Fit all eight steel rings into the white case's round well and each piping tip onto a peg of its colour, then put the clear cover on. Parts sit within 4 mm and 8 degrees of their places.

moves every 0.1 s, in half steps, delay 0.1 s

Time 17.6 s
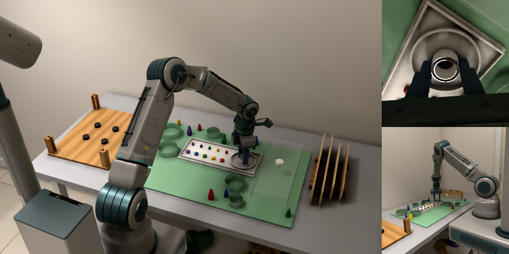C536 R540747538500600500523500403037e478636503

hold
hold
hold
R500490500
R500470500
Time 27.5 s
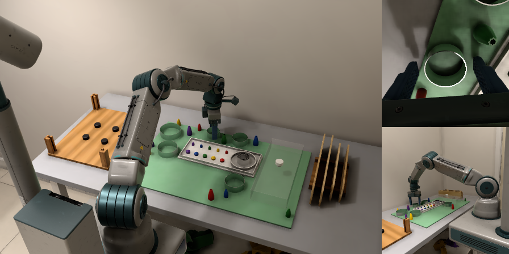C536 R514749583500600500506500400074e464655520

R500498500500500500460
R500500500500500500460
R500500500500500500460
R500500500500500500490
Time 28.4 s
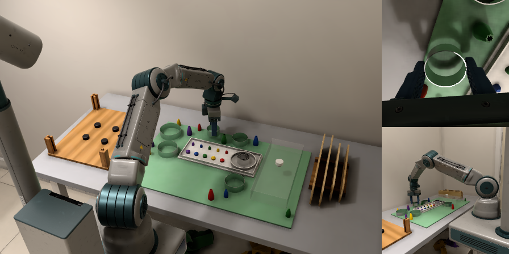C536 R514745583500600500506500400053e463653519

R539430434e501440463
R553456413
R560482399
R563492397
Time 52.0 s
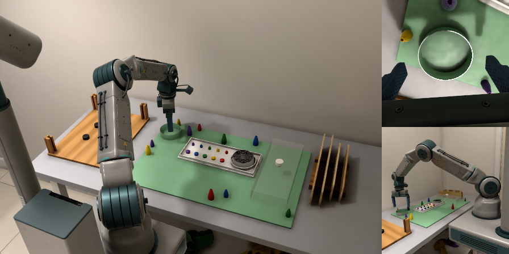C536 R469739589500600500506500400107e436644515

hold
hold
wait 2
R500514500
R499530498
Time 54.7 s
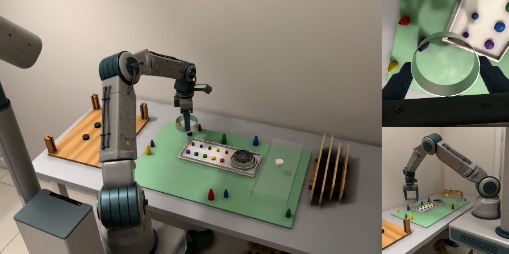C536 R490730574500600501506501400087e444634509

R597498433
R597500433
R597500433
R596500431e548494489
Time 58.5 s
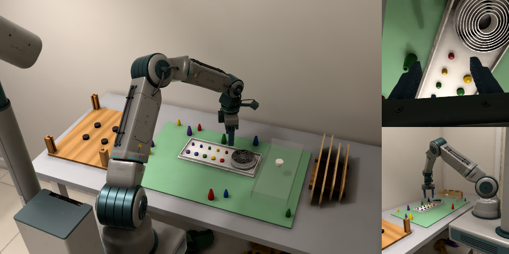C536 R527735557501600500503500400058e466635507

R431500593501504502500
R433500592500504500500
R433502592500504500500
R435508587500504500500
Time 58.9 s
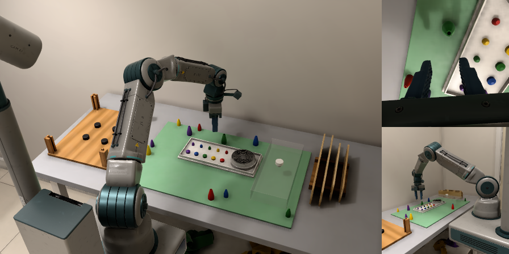C536 R513735576500600500500500400037e459643514

R441512580
R456514560500502500500
R472516539
R488512517503502500500
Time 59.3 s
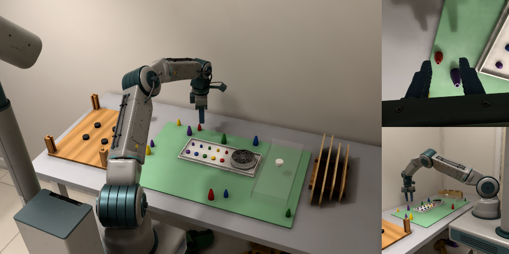C536 R501737591500600499498499400037e456653520

hold
hold
hold
R500500500
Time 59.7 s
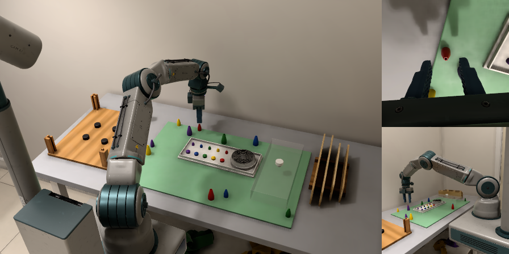C536 R500739594500600501497501400037e456655521

R500508500
R499524498
R499544498
R500554500
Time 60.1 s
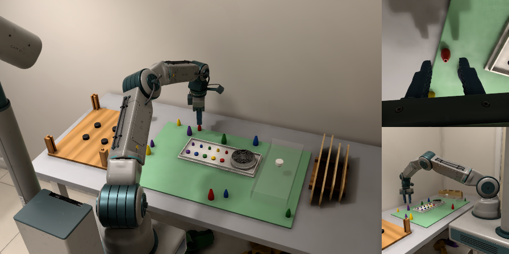C536 R500742594500600501497501400037e456656521

R500552500
R500538500
R500522500
hold
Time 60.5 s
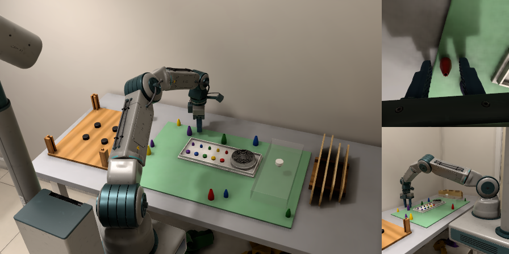C536 R499751594500600500497500400037e456660523

hold
hold
R500500500500500500463
R500500500
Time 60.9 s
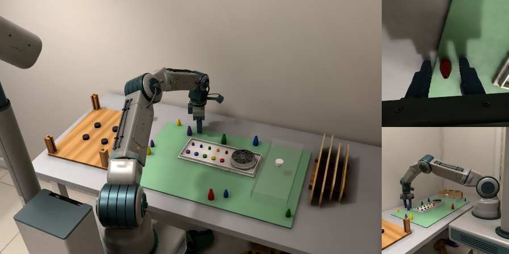C536 R500752594500600501497501400034e456661524

hold
hold
R500490500
R502474499
R509452485500502500500
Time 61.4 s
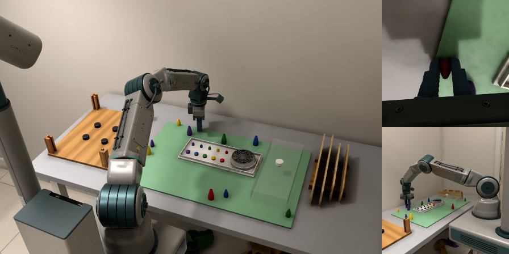C536 R500751594500600500497500400015e456661523

R522436464500506500500
R537438441500510500500
R547454425498514501500e500440469
R554474414498516501500e503450472
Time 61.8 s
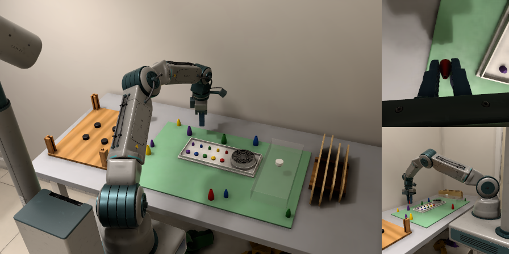C536 R503740588500600501493501400015e456651519

R554488411498516501500e507454471
R556498410499516498500
R557504409499516498500
R555512413500516500500
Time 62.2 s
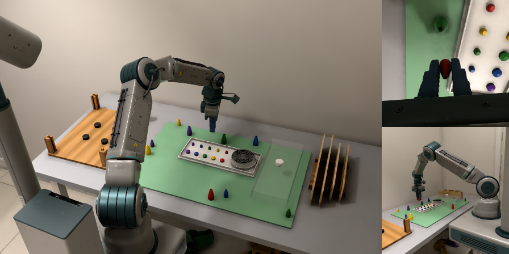C536 R514737570500600501482501402015e458641513

R550522420500514500500
R539530437498512501500
R524534462
R510526484
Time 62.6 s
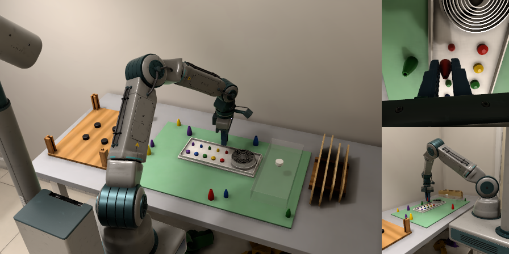C536 R523740555500600501474501404015e463637509

R503514495
hold
hold
R500512500
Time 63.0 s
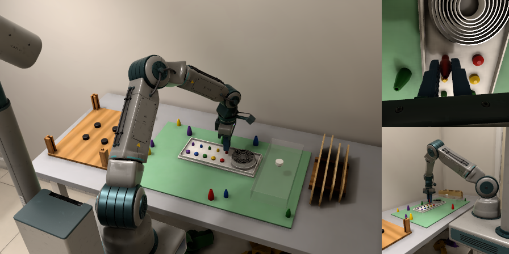C536 R525744552500600500472500404015e464638510

R500524500
R500530500
R500524500
hold
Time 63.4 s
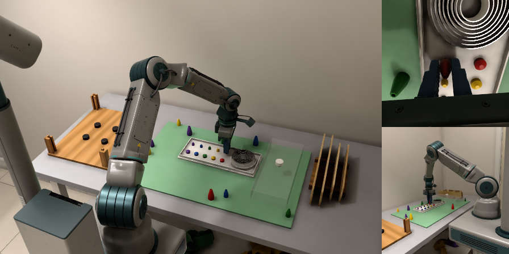C536 R525748552500600500472500404015e465640511

R500506500
hold
hold
R500502500500502500510
R500502500500502500507
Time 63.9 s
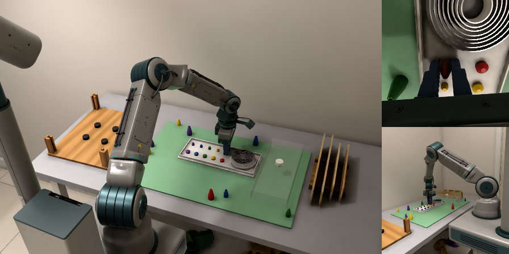C536 R525750552500600500472500404015e465641512

hold
hold
R500496500
R500476500
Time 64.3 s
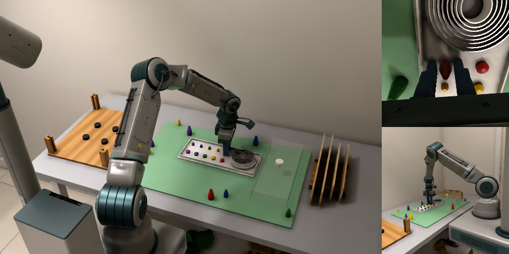C536 R525750552500600500471500404022e465641512

R498452501
R492426506
R483416517
R460434543
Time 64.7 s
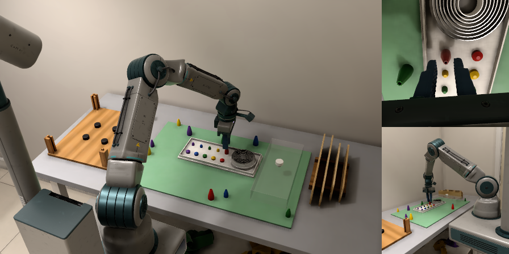C536 R525742552500600500471500404022e463637509

R438464566
R425488582e454522523
R424496584499500498514
R422498582
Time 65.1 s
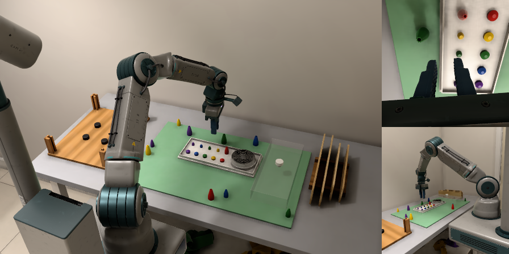C536 R512732566500600500471500404022e456636510

R422500582
R424502584
R424502584
R424502584
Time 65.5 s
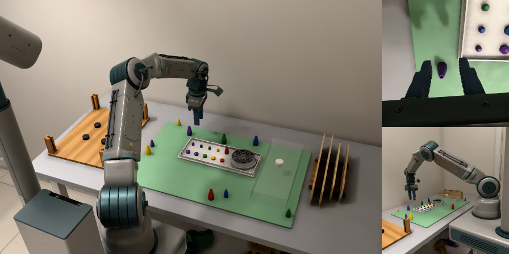C536 R497732583500600499471500404036e449643515

R422506582
R427514578
R435524569
R457528548
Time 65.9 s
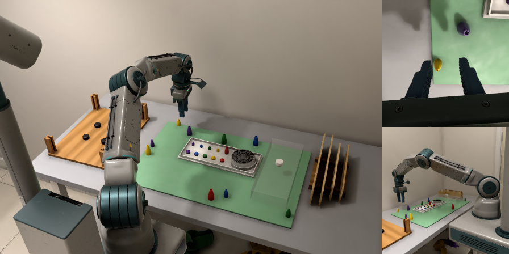C536 R483734597500600499471499404036e446653521

R478528526
R494516508
hold
hold
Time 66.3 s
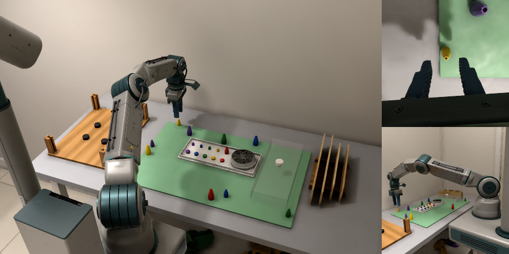C536 R477739604500600500471500404036e446661524

hold
hold
R500518500
R500536500
R499552498
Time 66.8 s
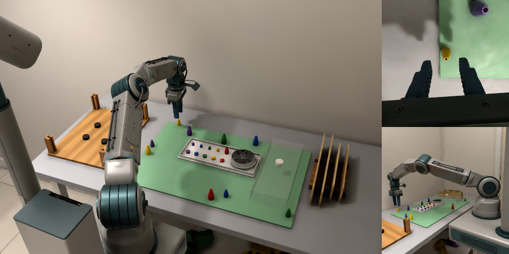C536 R477741604500600500471500404036e446661524

R500554500
R502546499e491524505
R502532499
hold
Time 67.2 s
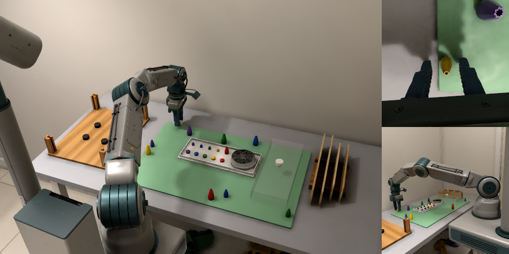C536 R478751604500600500471500404036e445666526

R498504501
hold
R500500500500498500464
hold
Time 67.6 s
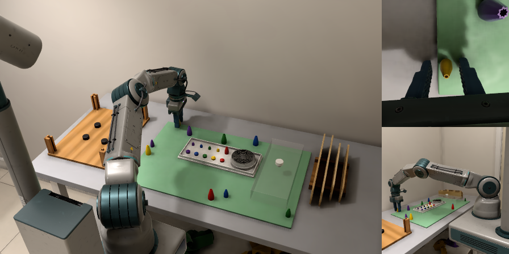C536 R477752604500600500471500404036e445667526

hold
hold
R500490500
R502472499
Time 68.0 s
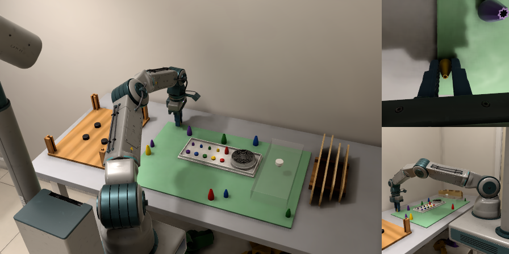C536 R477752604500600500472500404016e445667526

R511450485500502500500
R529432466
R547434443500504500500
R560450428500504500500
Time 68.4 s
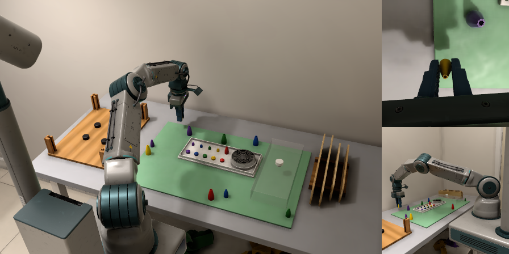C536 R480743601500600500471500404016e444660524

R566472420500504500500
R571486416500504500500
R572494415500504500500
R571498413498504501500
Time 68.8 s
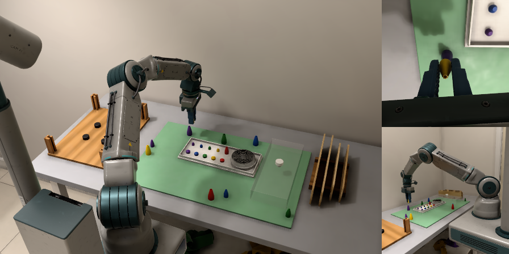C536 R494736584500600501468501405016e446646517

R571502413497504500500
R571506416499506498500e523474481
R569516420e526482484
R564528424500504500500e531490490
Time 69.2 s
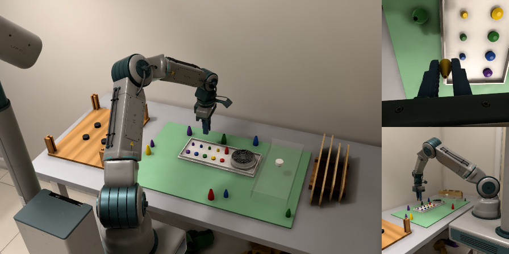C536 R508737566500600500465501406016e452638512

R551536440
R530536465500502500500
R511528485
R503514495
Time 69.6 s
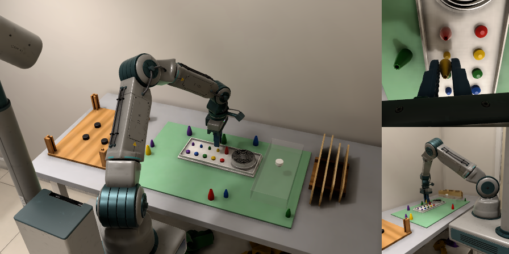C536 R517743556500600500464500407016e457637510

R502504499
hold
hold
R500512500
R499524498
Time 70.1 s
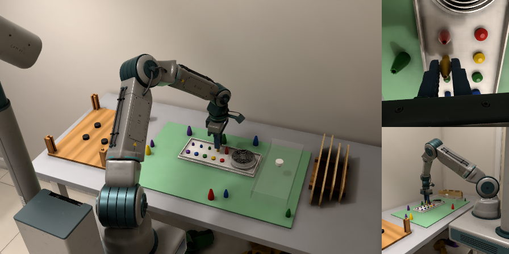C536 R517745555500600500463501407016e458638511

R499530498
R500524500
hold
R500504500
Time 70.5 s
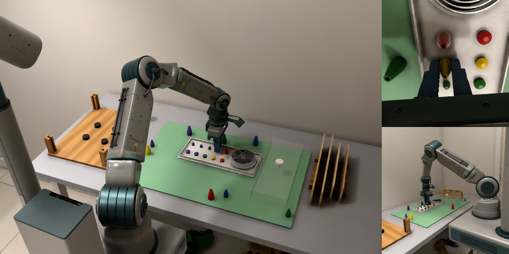C536 R517750555500600500463500407016e459640512

hold
hold
R500502500500500500510
R500502500500500500507
hold
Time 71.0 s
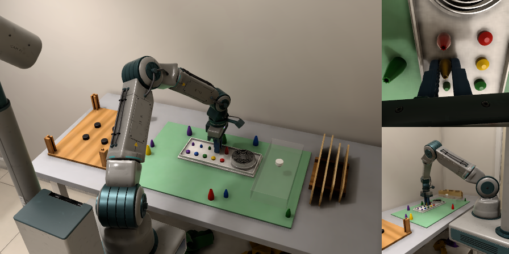C536 R517750555500600500463501407023e459640512

hold
R500488500
R500466500
R502436499
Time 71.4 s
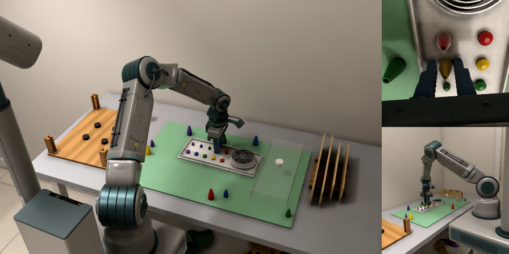C536 R517750555500600500463500407023e459640512

R500410497
R513410479498502501500
R534434446498506501500
R555464419498508501500
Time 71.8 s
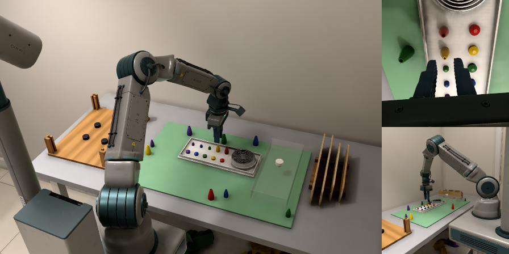C536 R518734554500600501463501407023e457632507

R562482408500508500500
R560492406500508500500
R560496406500510500500e531484475
R562500405500510500514e533488478
